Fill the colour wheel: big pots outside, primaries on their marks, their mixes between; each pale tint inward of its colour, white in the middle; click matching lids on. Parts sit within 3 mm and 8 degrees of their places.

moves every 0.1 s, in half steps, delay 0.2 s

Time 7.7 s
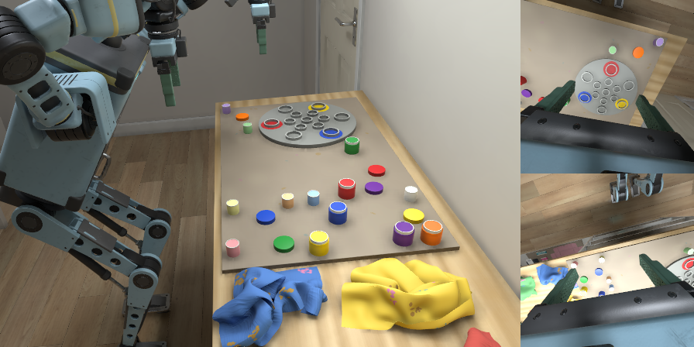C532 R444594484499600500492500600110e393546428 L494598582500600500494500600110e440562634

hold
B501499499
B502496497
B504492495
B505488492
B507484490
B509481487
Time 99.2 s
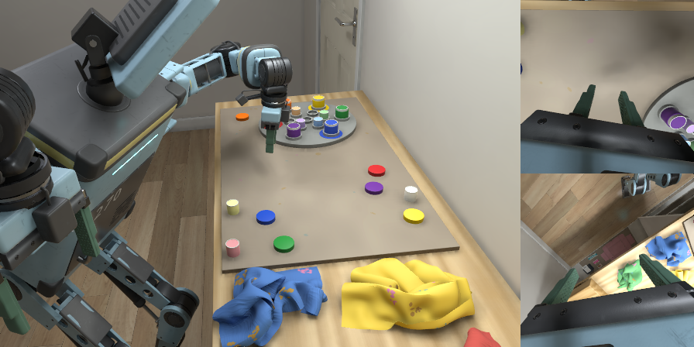C532 R437594339500600501531499595110e365562327 L496650515491600502515500599043e475608583

L458508400
L452510404500500504500e574514411
L446512408e566512408
L441514414499500504500e556514408
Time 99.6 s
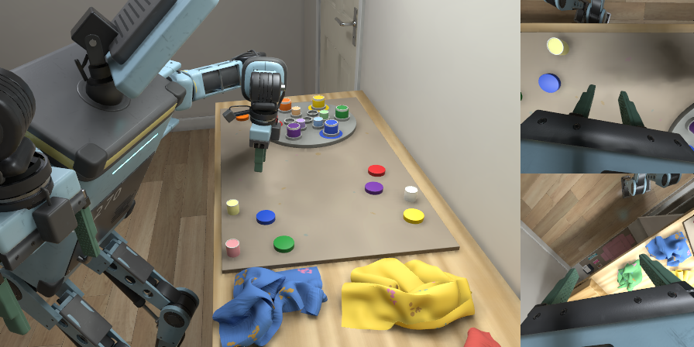C532 R437594339500600501531499595110e365562327 L488651493488599502515500599043e493612564

L441518425
L456522444
L471524465
L485516483
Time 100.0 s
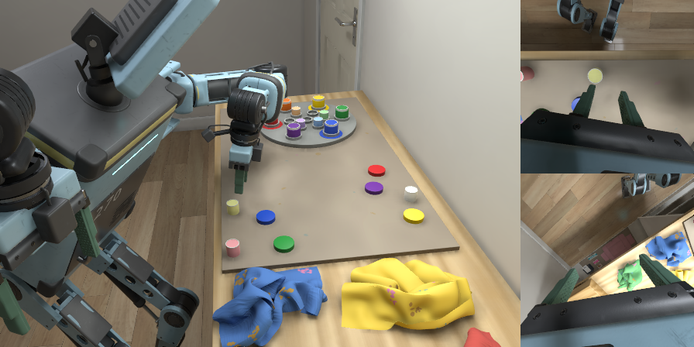C532 R437594339500600501531499595110e365562327 L476655475486599502515500599043e503615546

L496510494
hold
hold
hold
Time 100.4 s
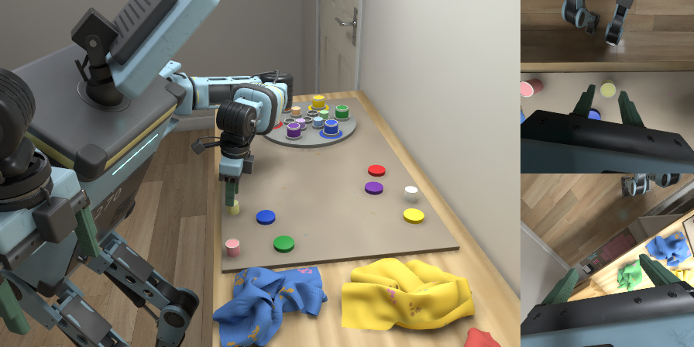C532 R437594339500600501531499595110e365562327 L473658472486599502515500599043e504617543

L499514502502500501500
L499528504
L499532502
L499528502
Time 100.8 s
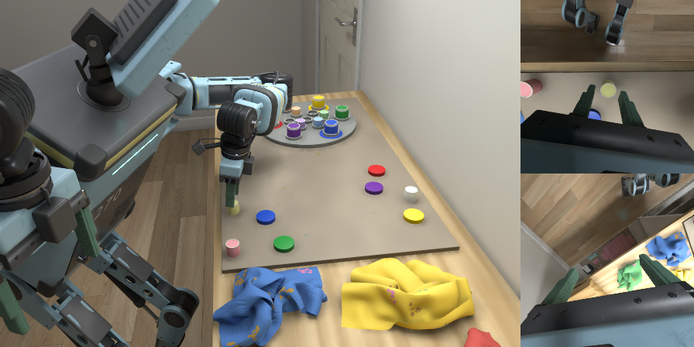C532 R437594339500600501531499595110e365562327 L473660472486599502515500599043e503619543

L500520500
L500510500
hold
hold
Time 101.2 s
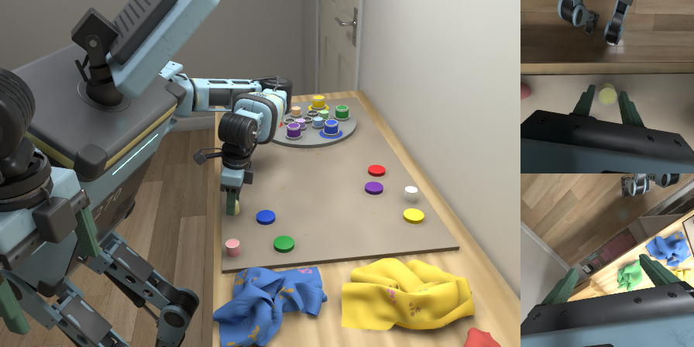C532 R437594339500600501531499595110e365562327 L473665472486599502515500599043e503621544

hold
L500500500501500498460
L500500500501500498460
L500500500500500500467
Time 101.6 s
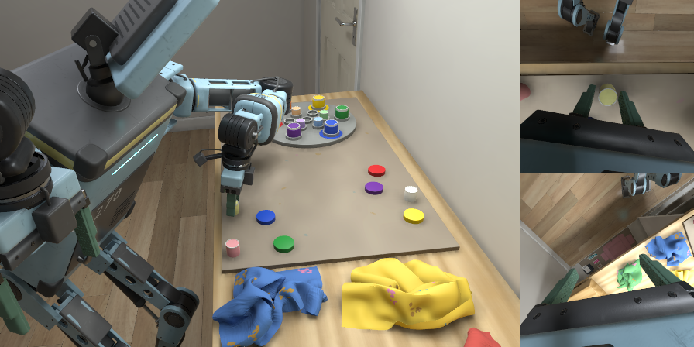C532 R437594339500600501531499595110e365562327 L473665472486599502515500599040e502622544

hold
L499490502
L501472503500496500500
L510456519500492500500
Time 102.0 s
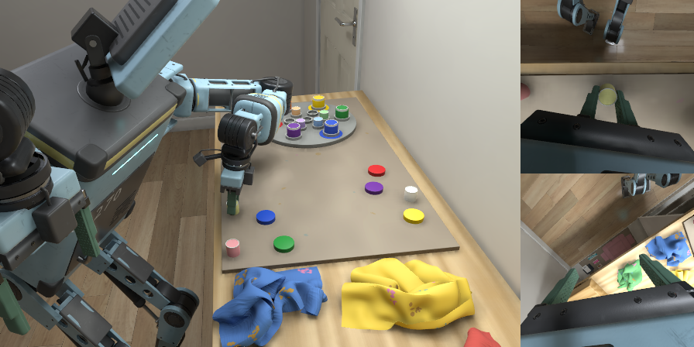C532 R437594339500600501531499595110e365562327 L473665472486599502515500599029e503622544

L521442545500490500500
L532446571500488500500
L541466587500486500500
L545482593500486500500
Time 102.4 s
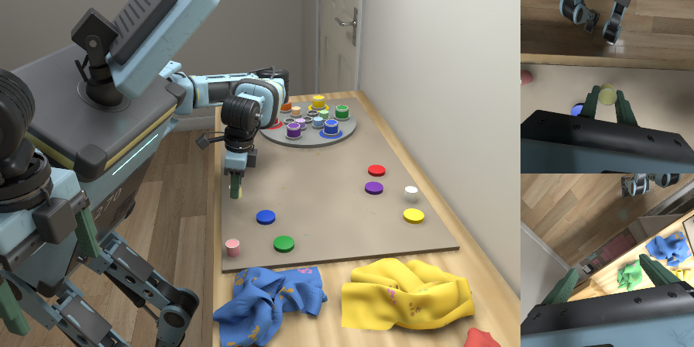C532 R437594339500600501531499595110e365562327 L476655479486599501509500600029e501616550

L546490596500486500500
L546492596500486500500
L545494598500486500500
L546494596500486500500
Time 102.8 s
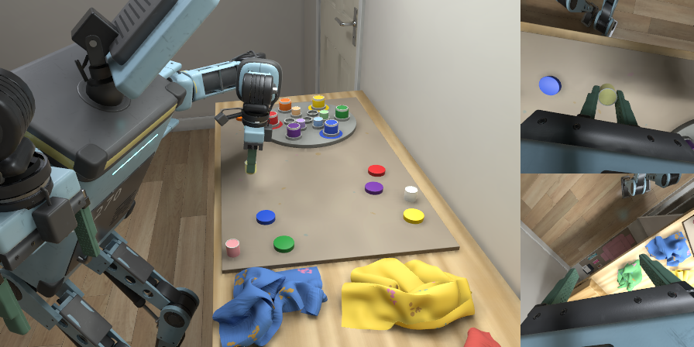C532 R437594339500600501531499595110e365562327 L487651502486599499497500600029e481610577

L544494595503486499500
L546492596503486499500
L545492598500488500500
L545492597500488500500
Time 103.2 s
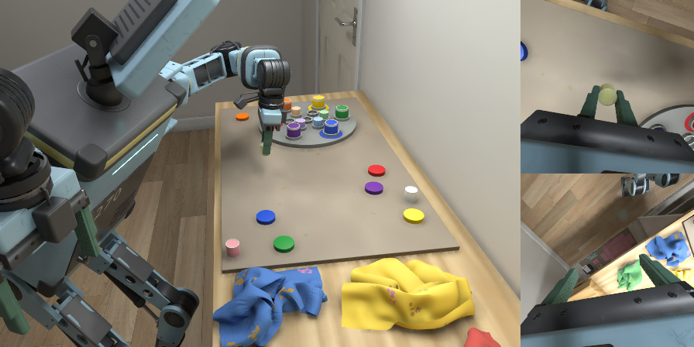C532 R437594339500600501531499595110e365562327 L495650520486599498488500599029e468607587

L546494596501486498500
L546494596501486498500
L544492595503486499500
L544492595503486499500e486502507
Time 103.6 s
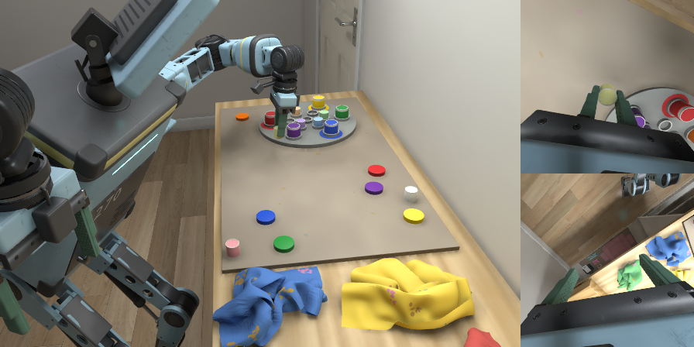C532 R437594339500600501531499595110e365562327 L505648541486599496478501597029e456603593

L546494596500486500500
L546494596500486500500
L546494596503486499500
L546494596503488499500
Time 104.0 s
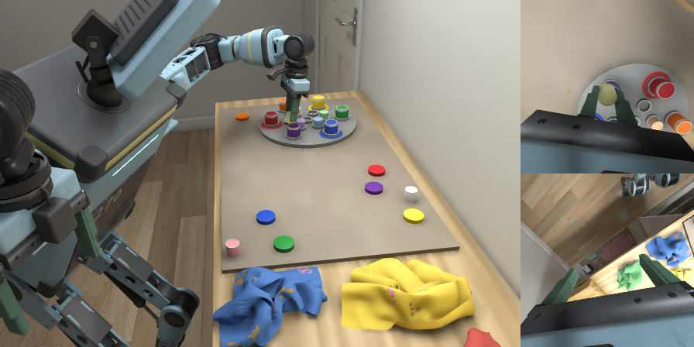C532 R437594339500600501531499595110e365562327 L516646565487599495466501594029e452603594

L547492594501488498500
L547494594501486498500
L547498594503486499500
L545514589502488501500
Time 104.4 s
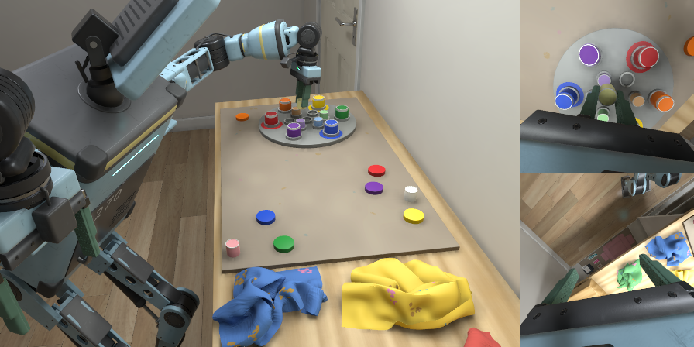C532 R437594339500600501531499595110e365562327 L526644586488599493457501590029e457604592

L540534578502488501500
L529546557503490499500e534508484
L517546528e516502493
L509534510
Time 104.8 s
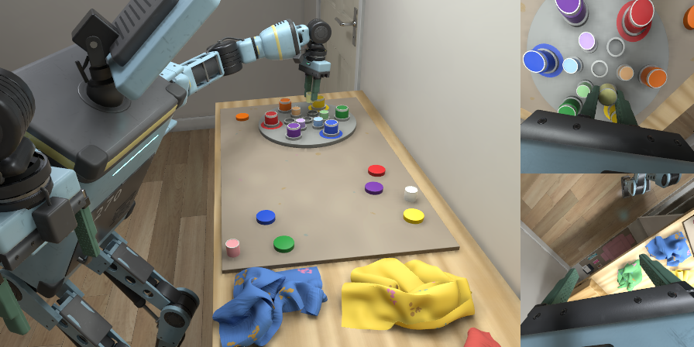C532 R437594339500600501531499595110e365562327 L534651603488599492449501586029e467607588

L504520501
L503508499500498500500
hold
hold
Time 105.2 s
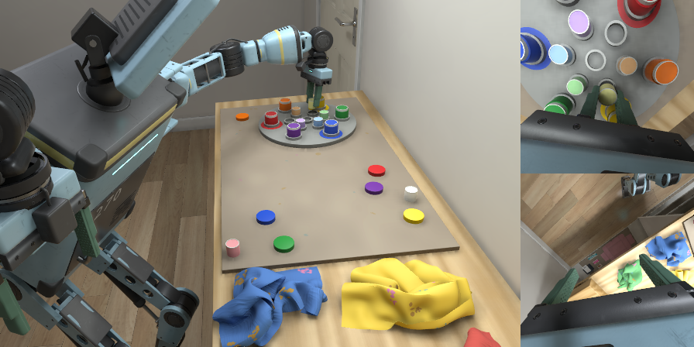C532 R437594339500600501531499595110e365562327 L535656604489599493449500586029e467607587

L500500500
hold
L500508500
L498520499
L498526499
L500526500
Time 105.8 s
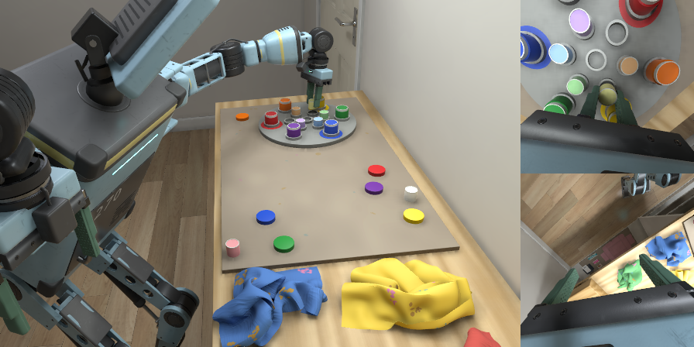C532 R437594339500600501531499595110e365562327 L535657604489599493448500585029e467607587

L500520500
L500512500
L500504500
hold
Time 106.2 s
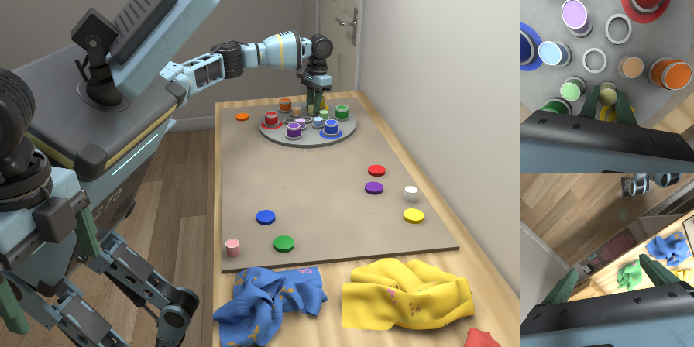C532 R437594339500600501531499595110e365562327 L535662604488599493448500585029e467608588

hold
L500500500500500500514
hold
L500498500
L500496500
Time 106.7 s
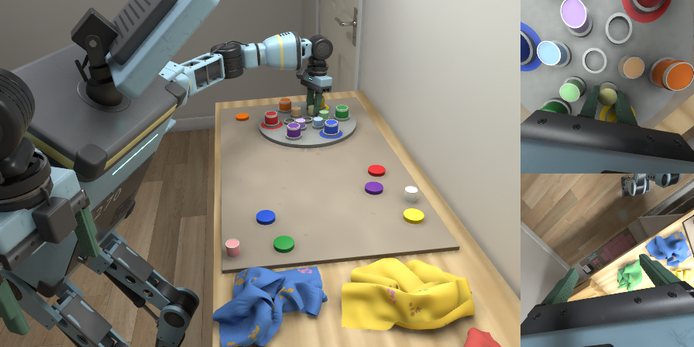C532 R437594339500600501531499595110e365562327 L535662604489599493448500585029e467608588

L501480498500502500500
L497460492
L489442468501504498500
L480436443501506496500
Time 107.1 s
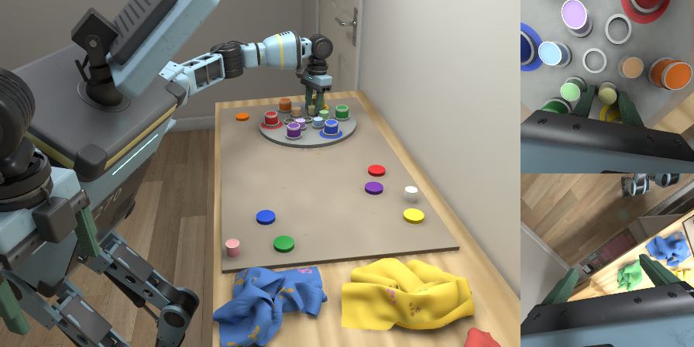C532 R437594339500600501531499595110e365562327 L535660604488599493448500586043e467608588

L471454420501506498500
L467480405500506500500
L464498395500506500500
L462504395499506497500
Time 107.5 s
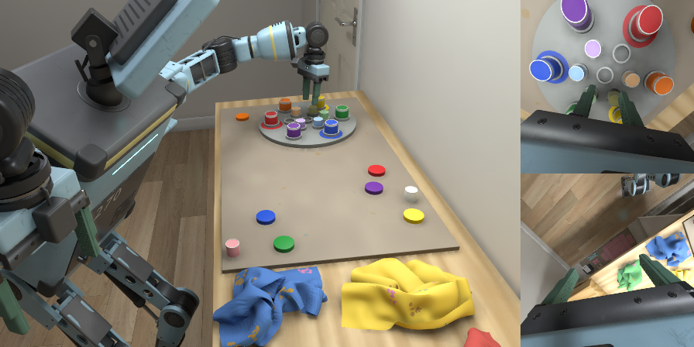C532 R437594339500600501531499595110e365562327 L531648593490599494452500587043e460605591

L462508395499506497500
L462508395498506499500
L463508393500506500500
L463506393500506500500
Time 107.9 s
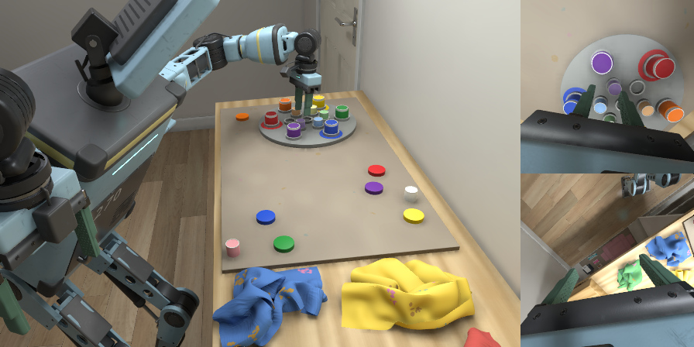C532 R437594339500600501531499595110e365562327 L522649568492600496456500590043e453602594

L463506393498506499500
L463506393499506497500
L464506395501506498500
L464506395500506500500
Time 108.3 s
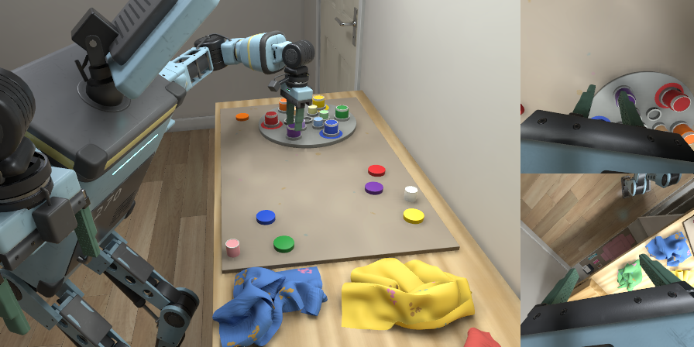C532 R437594339500600501531499595110e365562327 L515650548493600497460500592043e456603593

L464506395498506499500e555516475
L462506395499506497500e560512468
L462506395501506498500e572514455
L464506395501506498500
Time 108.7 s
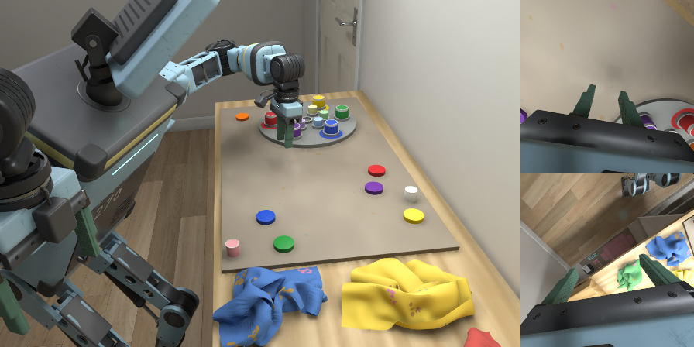C532 R437594339500600501531499595110e365562327 L507651525494600497464500593043e465607588

L464506395501506498500
L463506397501506498500
L461506397500506500500
L461504397500506500500e575512403
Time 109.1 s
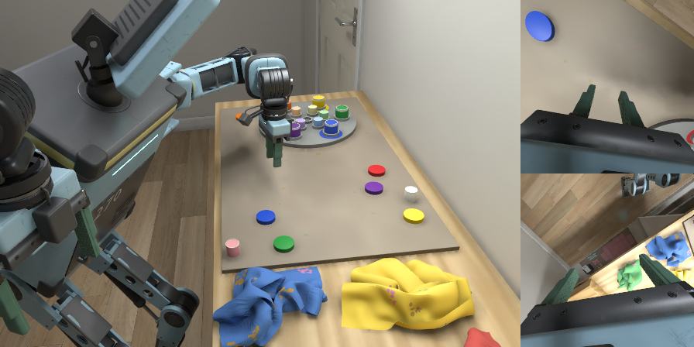C532 R437594339500600501531499595110e365562327 L499652502496600499468500595043e482610577

L463506397501506498500
L464506395501506498500
L464506395501506498500
L464506395499506497500e539500375
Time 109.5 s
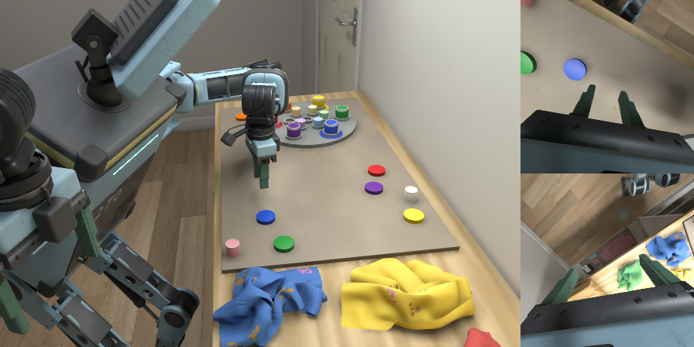C532 R437594339500600501531500595110e365562328 L490654480497600500473500596043e499614555

L461506397499506497500e530478381
L463506397499506497500e520474383
L464508400501506498500
L466512407501504498500
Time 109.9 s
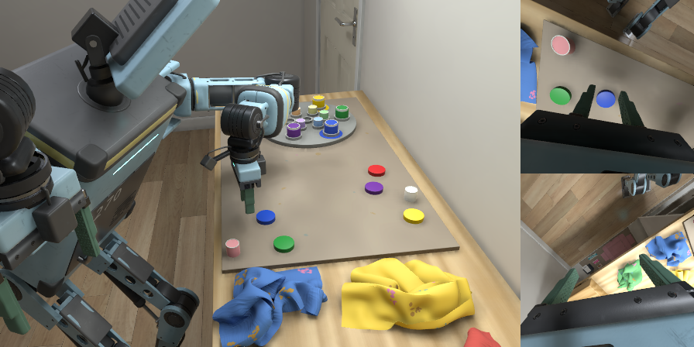C532 R437594339500600501531500595110e365562327 L481655454499600500478500597043e509612522

L474516430
L484516453498502499500
L492514476
L497510492
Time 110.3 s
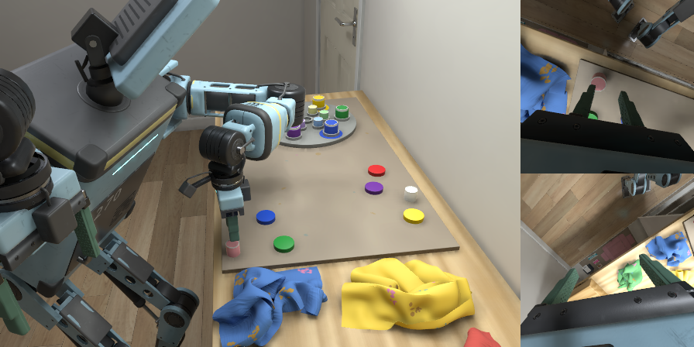C532 R437594339500600501531499595110e365562327 L475657437500600501480499598043e509613505

hold
L500502500
hold
hold
